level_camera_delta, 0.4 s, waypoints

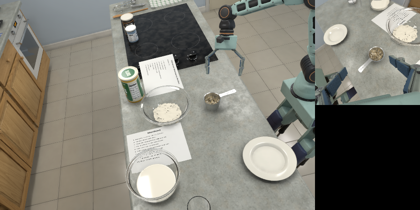R 177 873 943, -14 84 -53, -96 1 27, 138. Camera 1037, -12 73 67, 99 16 0

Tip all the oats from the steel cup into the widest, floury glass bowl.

R485550494480547511500
